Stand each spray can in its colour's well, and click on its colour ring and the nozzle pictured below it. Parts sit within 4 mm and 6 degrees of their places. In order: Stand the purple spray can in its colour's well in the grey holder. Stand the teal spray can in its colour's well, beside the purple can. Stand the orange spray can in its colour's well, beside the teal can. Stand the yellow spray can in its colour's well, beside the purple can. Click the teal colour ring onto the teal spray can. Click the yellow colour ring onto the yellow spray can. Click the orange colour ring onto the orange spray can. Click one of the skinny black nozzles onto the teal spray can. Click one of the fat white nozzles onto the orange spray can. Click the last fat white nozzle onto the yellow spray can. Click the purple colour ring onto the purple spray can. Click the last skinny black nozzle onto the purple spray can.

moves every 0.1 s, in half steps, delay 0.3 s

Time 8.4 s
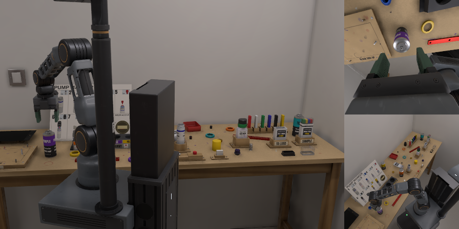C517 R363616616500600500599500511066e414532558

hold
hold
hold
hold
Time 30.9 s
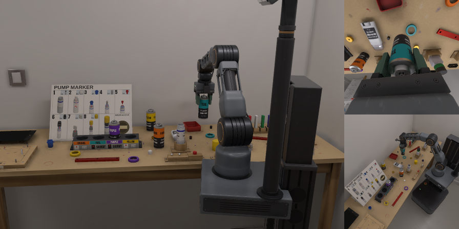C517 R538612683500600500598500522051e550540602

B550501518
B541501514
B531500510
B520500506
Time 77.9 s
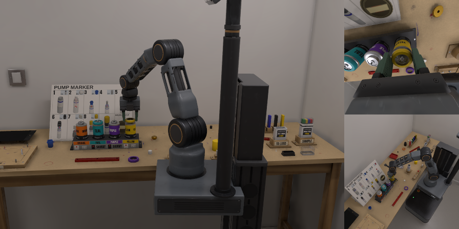C517 R451625651498599514599500511048e496534585

R500530500
R500530500
R500528500
R500516500
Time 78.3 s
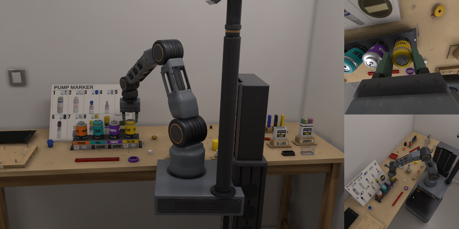C517 R451627651498599515599501511048e495535586

R500506500
R500498500
R500490500
hold
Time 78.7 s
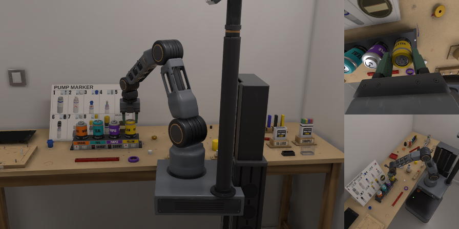C517 R451627651498599515599500512047e495535586

hold
hold
R500500500500500500510
R500504500
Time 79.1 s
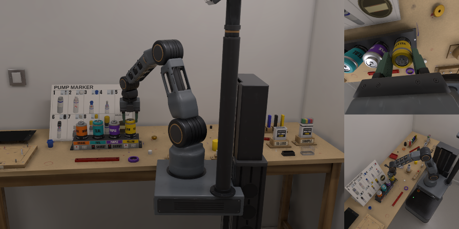C517 R451626651498599514599500511047e495535585

hold
hold
hold
hold
hold
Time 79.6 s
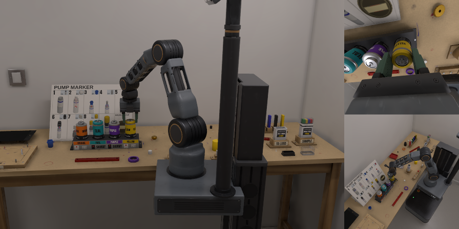C517 R451627651498599514599500511051e495535586

R503472502
R512446504
R541446519500500500503
R572466534503500500500
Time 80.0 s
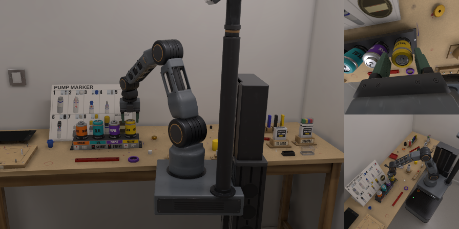C517 R451626651498599514599500511057e495535586

R594492546
R602510548503500500500
R604522549503500500500
R602524548
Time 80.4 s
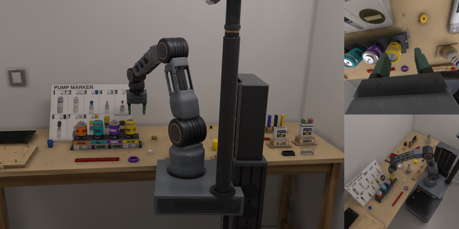C517 R461617656498599515599500511057e500532583

R604522549503500500500
R603522551
R604522549503500500500
R602522548504500498500
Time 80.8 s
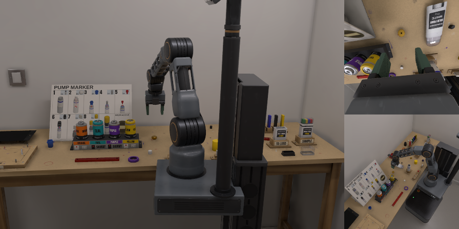C517 R486621668498599517599500511060e507533587

R604522549506500499500
R603522551
R604522549503500500500
R604522549503500500500
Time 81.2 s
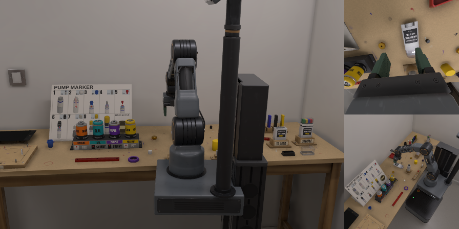C517 R505625677498598518599500511060e511535593

R604520549
R603522551503500500500
R603522551504500498500
R601522549506500499500
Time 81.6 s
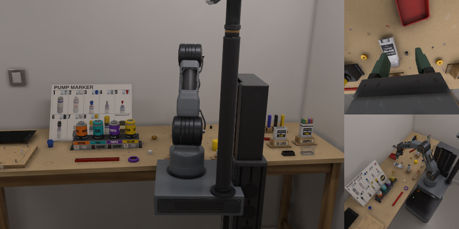C517 R527630687497598520599501512060e518540601

R601520549
R602522548503502500500
R603522551503502500500
R601522549503500500500
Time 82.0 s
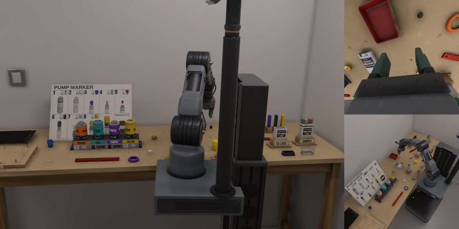C517 R551635698497597522599500512060e530551613

R597520546504500498500
R589518542504500498500
R570514535503500500500
R550512527
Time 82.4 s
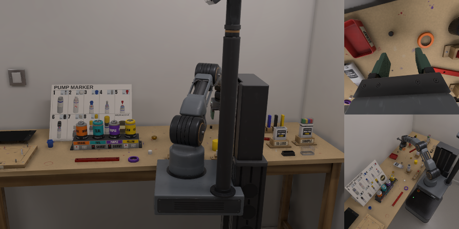C517 R573639708497597524599500511060e541566622

R527506514503500500500
hold
hold
R499500502
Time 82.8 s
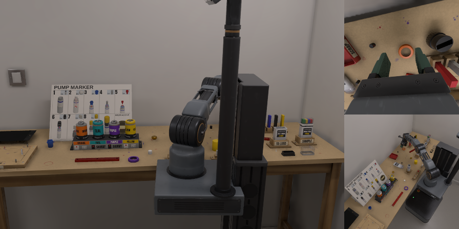C517 R584642714497597525599500511060e547579626

hold
R500500500
R501502498497502500500
R505518494492512501500
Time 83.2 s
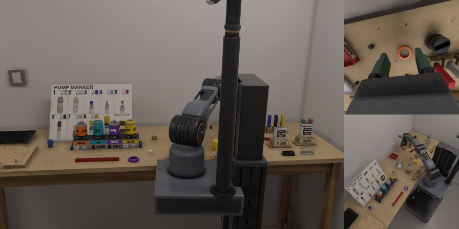C517 R584642714497597526599500511060e548580626

R506538489486522499500
R507550488483524499500
R504550488486520499500
R502548494493512499500
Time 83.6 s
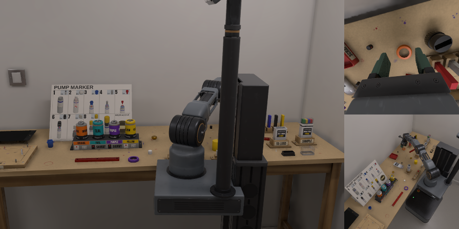C517 R585646713499598521600500503060e548584627

R501540498497504500500
R500526500
R500510500
hold
